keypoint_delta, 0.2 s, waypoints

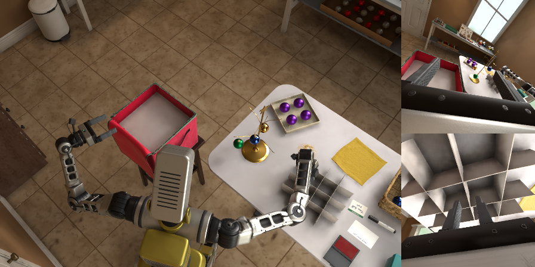R 490 1720 695, 28 94 -21, 59 0 80, 30. L -445 1389 841, 83 7 55, 55 -31 -78, 110. Base. Camera 2569, -3 87 49, 100 3 0

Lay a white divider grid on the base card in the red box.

R509534493500500501501500501 L500500500 B500500500
